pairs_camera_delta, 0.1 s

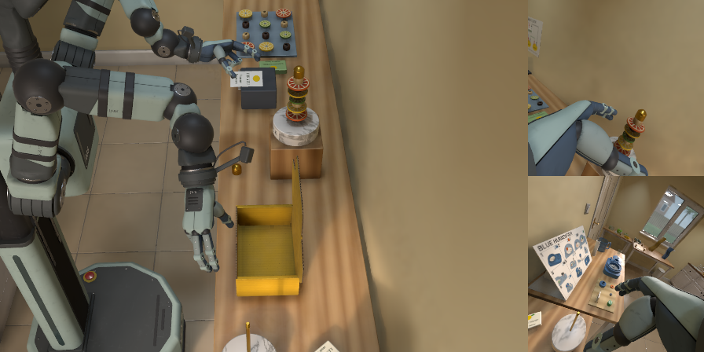R -76 121 1037, 34 71 62, -28 70 -66, 81, tips 13 -9 103, 20 88 104, 5 89 105, -9 34 56. L -47 -274 1452, 76 64 -14, -59 58 -57, 81, tips 13 10 103, 20 -88 104, 5 -89 105, -8 -34 56. Base. Camera 1219, 0 -68 -74

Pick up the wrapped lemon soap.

R: position x=+24 y=+31 z=+21 rotation rx=-0.3 ry=-5.8 rz=-4.7 thumb thumb_x=+0 thumb_y=+0 thumb_z=+0 index index_x=+0 index_y=-1 index_z=+1 middle middle_x=+0 middle_y=-1 middle_z=+0 ring ring_x=+0 ring_y=+0 ring_z=+0 | L: position x=-11 y=-24 z=+55 rotation rx=+1.9 ry=-8.1 rz=-0.6 thumb thumb_x=+0 thumb_y=+0 thumb_z=+1 index index_x=+0 index_y=+0 index_z=+1 middle middle_x=+0 middle_y=+0 middle_z=+0 ring ring_x=+0 ring_y=+0 ring_z=+0 | base forward=+0 left=+0 turn_left=+0.0
